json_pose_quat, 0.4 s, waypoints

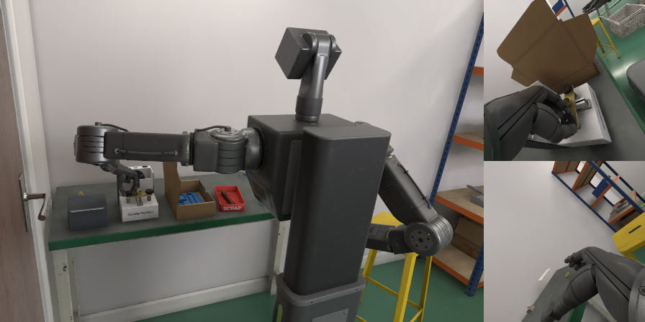R 288 -261 90, 96 28 6, 28 -96 4, 81, tips 13 -10 103, 18 89 104, 3 90 105, -11 90 102, -24 88 86. L 483 399 97, 0 0 -100, -38 93 0, 17, tips 15 -24 104, 20 -54 105, 5 -54 105, -8 -36 47, -18 -35 43. Base. Camera -691 529 653, 85 -40 -34, -40 -91 8
{"right": {"position": [0.288, -0.261, 0.090], "rotation": [0.087, -0.678, -0.111, -0.721], "gripper": 0.081, "thumb": [0.013, -0.010, 0.103], "index": [0.018, 0.089, 0.104], "middle": [0.003, 0.090, 0.105], "ring": [-0.011, 0.090, 0.102], "little": [-0.024, 0.088, 0.086]}, "left": {"position": [0.483, 0.399, 0.097], "rotation": [0.001, 0.194, -0.981, 0.002], "gripper": 0.017, "thumb": [0.015, -0.024, 0.104], "index": [0.020, -0.054, 0.105], "middle": [0.005, -0.054, 0.105], "ring": [-0.008, -0.036, 0.047], "little": [-0.018, -0.035, 0.043]}, "base": [0.000, 0.000, 0.000]}

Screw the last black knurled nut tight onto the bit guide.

{"right": {"position": [0.289, -0.261, 0.090]}, "left": {"position": [0.485, 0.398, 0.098], "rotation": [0.002, 0.097, -0.995, 0.002], "gripper": 0.002, "thumb": [0.010, -0.042, 0.098], "index": [0.019, -0.044, 0.102], "middle": [0.005, -0.047, 0.101], "ring": [-0.009, -0.035, 0.047], "little": [-0.017, -0.034, 0.043]}}
